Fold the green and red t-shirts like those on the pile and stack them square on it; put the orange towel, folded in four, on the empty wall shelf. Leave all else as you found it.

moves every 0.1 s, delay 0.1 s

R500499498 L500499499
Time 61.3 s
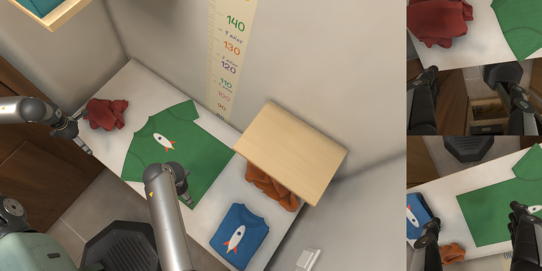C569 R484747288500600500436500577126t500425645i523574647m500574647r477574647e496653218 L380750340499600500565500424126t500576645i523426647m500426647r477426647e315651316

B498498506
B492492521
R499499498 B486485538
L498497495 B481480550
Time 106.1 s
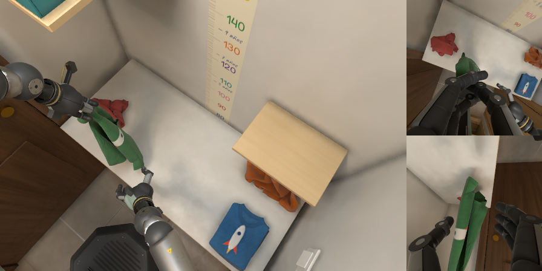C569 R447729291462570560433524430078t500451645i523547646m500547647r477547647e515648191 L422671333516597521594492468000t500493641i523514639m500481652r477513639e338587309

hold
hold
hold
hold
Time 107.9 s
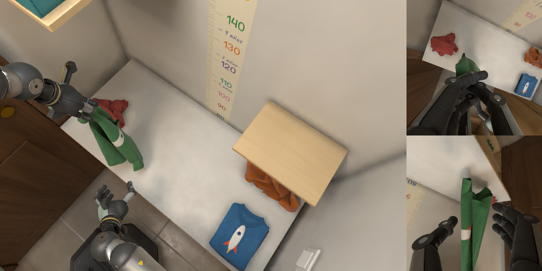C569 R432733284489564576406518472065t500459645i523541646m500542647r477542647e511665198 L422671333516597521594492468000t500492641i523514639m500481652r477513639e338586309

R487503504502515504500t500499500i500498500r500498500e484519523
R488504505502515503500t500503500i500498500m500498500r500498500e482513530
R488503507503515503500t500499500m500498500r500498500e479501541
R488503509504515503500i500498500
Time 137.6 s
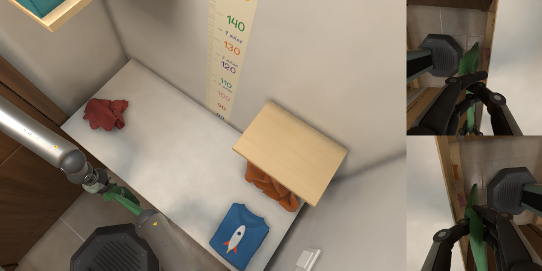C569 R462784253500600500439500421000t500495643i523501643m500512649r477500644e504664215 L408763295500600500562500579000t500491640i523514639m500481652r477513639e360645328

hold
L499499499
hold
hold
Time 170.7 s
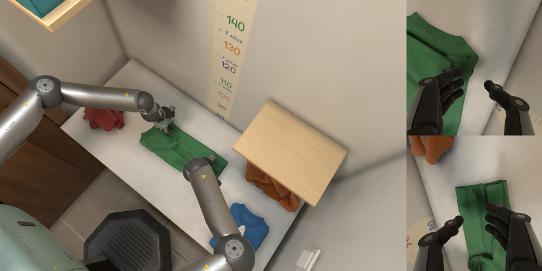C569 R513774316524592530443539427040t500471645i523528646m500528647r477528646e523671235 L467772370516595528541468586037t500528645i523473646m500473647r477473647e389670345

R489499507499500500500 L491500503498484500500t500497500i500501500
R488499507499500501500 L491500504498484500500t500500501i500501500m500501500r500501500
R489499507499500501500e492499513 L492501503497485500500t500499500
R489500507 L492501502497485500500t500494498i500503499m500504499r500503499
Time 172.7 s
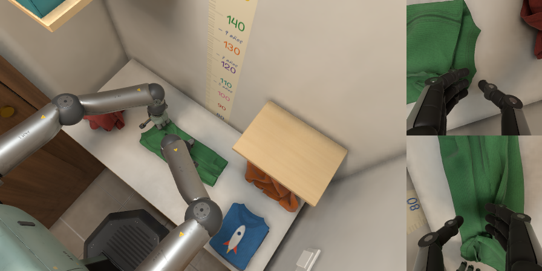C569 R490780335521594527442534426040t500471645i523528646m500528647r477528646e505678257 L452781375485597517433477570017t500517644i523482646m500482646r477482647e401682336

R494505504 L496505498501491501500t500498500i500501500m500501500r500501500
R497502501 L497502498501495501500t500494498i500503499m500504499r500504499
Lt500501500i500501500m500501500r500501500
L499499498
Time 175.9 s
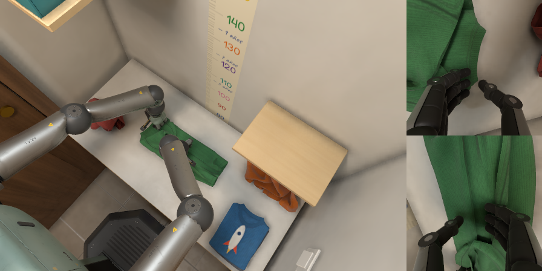C569 R488788337521594527442534426039t500471645i523528647m500527646r477528646e500683259 L447789378481597515424476560014t500517645i523485646m500485646r477485646e404687332

L488501505m500497501
L488501505
Rr500501501 L488501505
Ri500501500 L489501505
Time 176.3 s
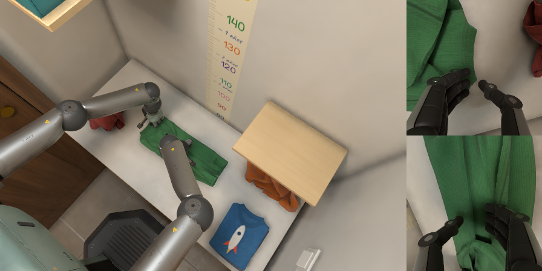C569 R488788337521594527442534426039t500471645i523527647m500528646r477528646e500683259 L443789380481597515424476560015t500517645i523484646m500485647r477484647e401687335

hold
L495502500
Rr500501500
hold
Rm500501501
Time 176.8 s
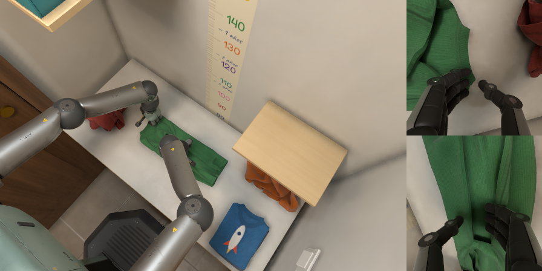C569 R488788337521594527442534426039t500471645i523528647m500528647r477528647e500683259 L441789382481597515424476560015t500517645i523484646m500484647r477484647e399687336

Lm500500501
hold
Rm500501500 Lr500500499
hold
Lm500500501
R500498499i500501500 L495501499m500499500
R500490498r500501499 L494501500m500499500r500501500
R500480497 L492501501r500501501
R500471496500501500500 L491501501
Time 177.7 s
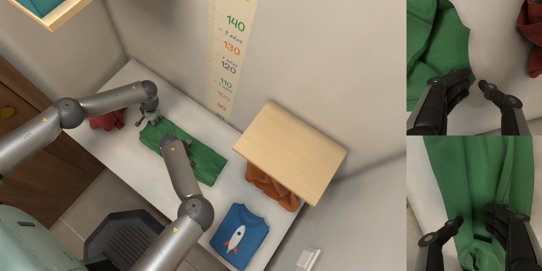C569 R488786337521594527442534426040t500471645i523528647m500528647r477528647e501682259 L441789382481597515424476560015t500517645i523484646m500484646r477484646e398687336

R501466493500504501500m500499500r500499500e510479497 L490501500m500499501
R503465489501509503500 L489501500
R504469486501513504500 L489501501
R506470483501515505500 L490501501
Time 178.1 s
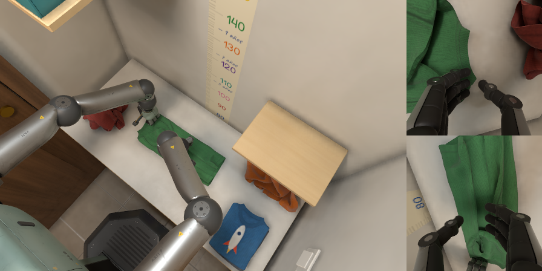C569 R489773334521594526437533430039t500471645i523528647m500528647r477528646e506674257 L438789383481597515424476560014t500517645i523484646m500485646r477485647e395687338

R508471479501515505500 L490501501r500499500
R510472475501515505500 L490501501
R511474472501515505500e519481480 L490501500r500498500
R512476468501516505500e519476478 L490501501
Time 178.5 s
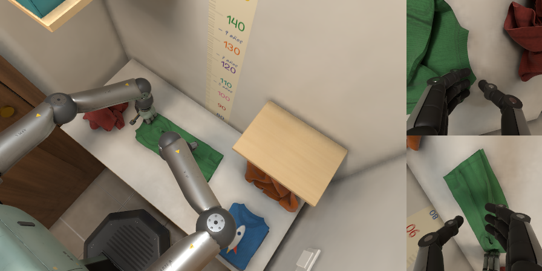C569 R492760325520595524420530447039t500471645i523528647m500528647r477528646e514669249 L435789384481597515424476560014t500517645i523484646m500485646r477485646e391687340

R514477465501516505500e520473475 L491501501r500498501
R515480462501515505500 L491501500
R516484460501514505500e518475466 L492501500
R514488467501511504500 L493501500e500500501
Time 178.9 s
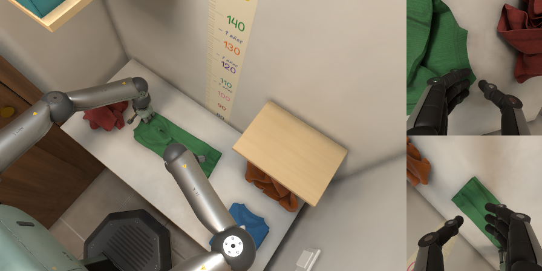C569 R498750310518596522408524469039t500471645i523528647m500528647r477528646e523658237 L432789385481597515424476560014t500517645i523484646m500485647r477484647e389686341

R509491476500508503500 L494501500m500498501
R504496488
R501499496
hold
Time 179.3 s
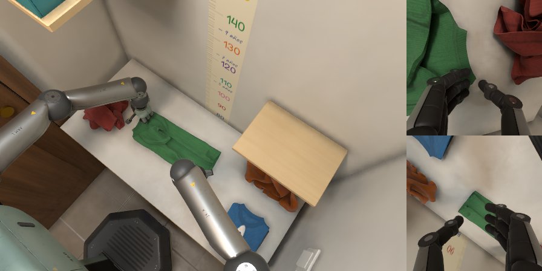C569 R503746299516597521404520481039t500471645i523528647m500528647r477528646e528653227 L431789385481597515424476560015t500517645i523484646m500484647r477484647e387686342

L497501499
R499499500
R499499500500501500500
hold
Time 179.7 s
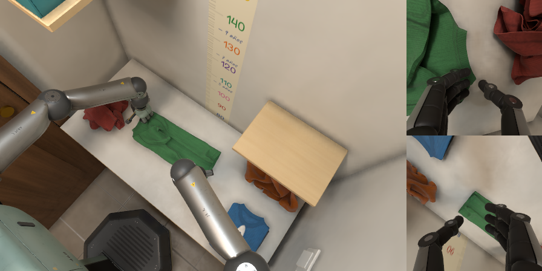C569 R503747299516597520404520480039t500471645i523528647m500528647r477528646e528653227 L430789385481597515424476560015t500517645i523484646m500484647r477484647e387685343

hold
R496498497500501501500 L497495498499500500500r500499500
R492495493499505502500 L497486496499500499500r500499500
R486492488499509503500e497488504 L499474493499500498500r500501500
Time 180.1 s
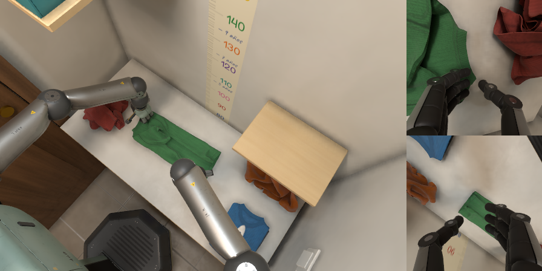C569 R502746299515597520403519482039t500471645i523528647m500528647r477528646e528653227 L430788385481597515424476560015t500517645i523484646m500484647r477484647e386685343

R480490484498512504500e496481504 L501464489498500497500m500501499r500501500e488478511
R480489483498513505500e496481504 L503464487498500497500e492474510
R483490484498513505500e497485502 L506468485497500497500e495473507
R487491487498511504500e497487502 L510473483498500496500t500502500i500498500m500498500r500498500e498474505
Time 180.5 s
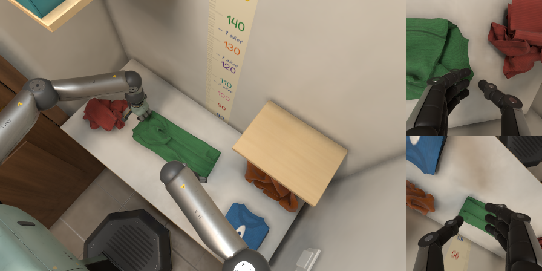C569 R495743293513598516401513498039t500471645i523528647m500528647r477528646e527646228 L431775381485598513423480561015t500517645i523484646m500484647r477484647e379676348

R489492490498508503500e496486503 L513477481499500496500t500501500i500499500m500499500r500499500e499476503
R490493492499507503500e496487502 L516479478499500495500t500504500i500497500m500497500r500497500e502477502
R491493492499506502500 L519481476499500495500t500501500i500499500m500499500r500499500e505478499
R491493492499506502500 L523481473500500495500t500504500i500497500m500497500r500496500
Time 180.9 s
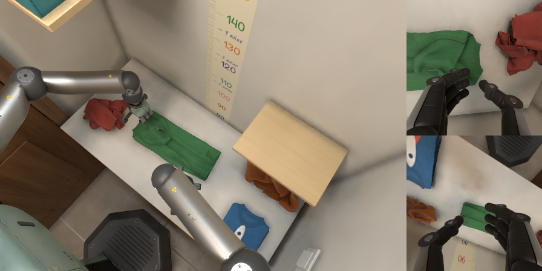C569 R490739288510599512401508512039t500471645i523528647m500528647r477528646e525640228 L437765374492599511422487561018t500518645i523483646m500483647r477483647e378665350

R492494493499506502500 L525482471500500495500t500501500i500499500m500499500r500499500
R493494494498505502500 L527484470500500495500t500504500i500496500m500496500r500496500
R493494494498505502500e497493502 L529486471500501495500t500501500i500499500m500499500r500500499
R493494494499506502500e497492501 L529489471500501495500t500504500i500496500m500496500r500497500
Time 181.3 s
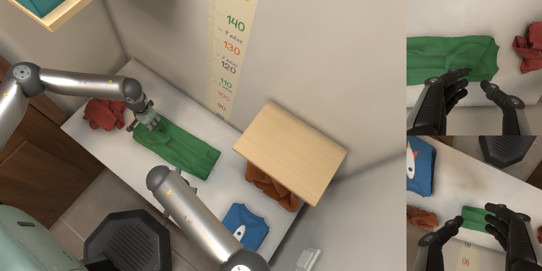C569 R487737286508599509402506520039t500471645i523528647m500528647r477528646e525638228 L449758361499599511421493561023t500521645i523481646m500481647r477480647e381660349

R494494494499506501500 L529491471500500495500t500501500i500499500m500499500r500499500
R494494493499506502500 L530494472500500495500t500504500i500496500m500496500r500496500
R493494492499506502500e499495498 L530497474500500496500
R494495492499505502500e497490498 L529499475
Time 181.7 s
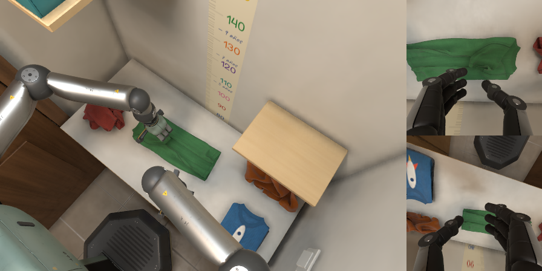C569 R484734283506600507404504529039t500471645i523528647m500528647r477528646e524635228 L462754349507599511421498562028t500524645i523478647m500478647r477478647e388660346

R494495492498504501500e496489500 L528499476500500499500
R493494492498504501500e498493500 L528499476
R493494492498505502500e499496499 L528499475501500499500
R494495493498505502500 L528499476
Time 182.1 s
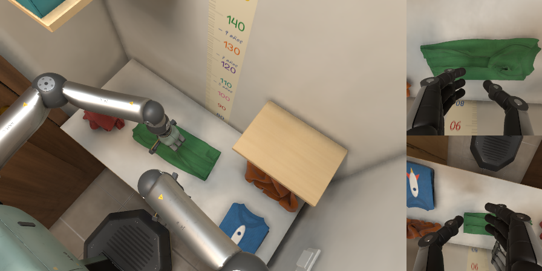C569 R481732280504600504407502536039t500471645i523528647m500528647r477528646e523631227 L475754339508599511421500561033t500526645i523475647m500475647r477476646e400661340

R494495492498504501500 L529500476501500499500
R494495493499504501500 L528500476
R494495493499505502500 L529499475501501499500
R494496494498504502500 L525499478e526499474
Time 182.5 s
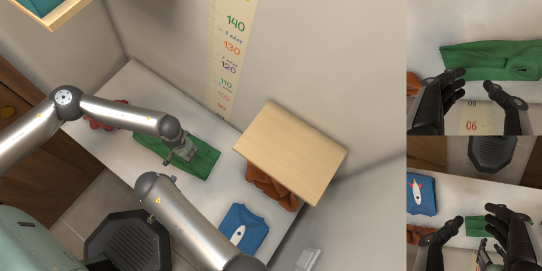C569 R479730277502600502409501542039t500471645i523528647m500528647r477528646e523630226 L489754329509599513421499561033t500526645i523475647m500475647r477476646e413662331

R495497495498503501500 L518499484501500499500
R496498497 L511498491
L503499496
hold
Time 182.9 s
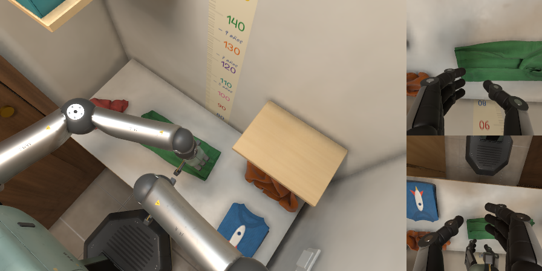C569 R478729274500600500412500547039t500471645i523528647m500528647r477528646e523629225 L498754321510599514421499562033t500526645i523475647m500475647r477476646e421662322

R498499500
hold
hold
hold
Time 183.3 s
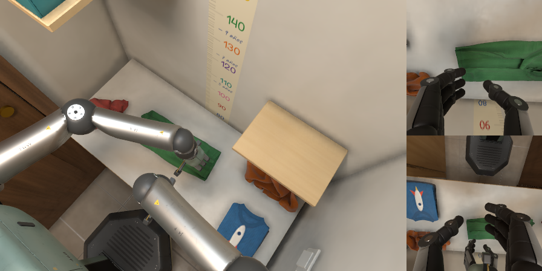C569 R477729275500600499412500547039t500471645i523528647m500528647r477528646e523629225 L498754321510599514421499562033t500526645i523475647m500475647r477476646e421662322

R498499500 L499499501
hold
L498500500
R498500500
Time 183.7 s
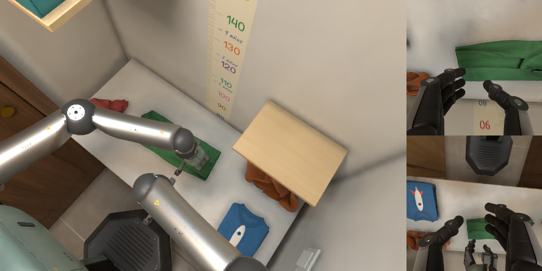C569 R477729275500600499412500547039t500471645i523528647m500528647r477528646e523629225 L498754321510599514421500562033t500526645i523475647m500475647r477476646e421662322

hold
hold
R498503500e500505500 L498503500e500505499
R498511500e500512500 L498510500e500513499
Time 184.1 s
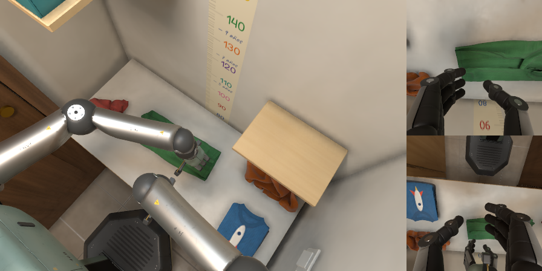C569 R477729275500600500412500547039t500471645i523528647m500528647r477528646e523629226 L498754321510598514421500562033t500526645i523475647m500475647r477476646e421662322

R499518500e500519500 L498518500e501520499
R499523500e501523501 L499523500e501523499
R498526500e501526502 L499525499e501525498
R498523500e501524501 L499523500e501524499
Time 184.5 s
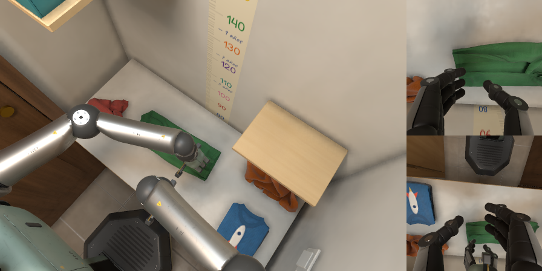C569 R477739275500600499412500547039t500471645i523528647m500528647r477528646e523637226 L498764321510599514421500562033t500526645i523475647m500475647r477476646e421670322

R498521499e500523500 L498521500e501523499
R498521499e501523500 L498522500e501524499
R499520500e501522500 L498520500e501522499
R499519500e500521500 L498519499e501521499
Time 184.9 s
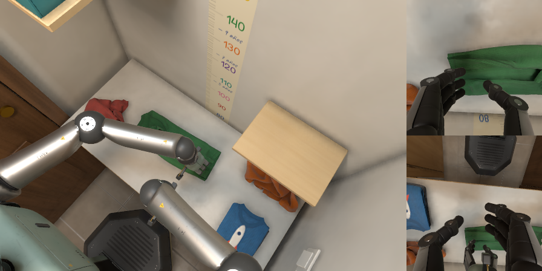C569 R477749275500600499412500547039t500471645i523528647m500528647r477528646e523647226 L498774321510598514421500562033t500526645i523475647m500475647r477476646e421680322

R499518500e500520499 L499518499e500521499
R498514500e500518498 L498514500e500519500
R498508500 L498507500
hold
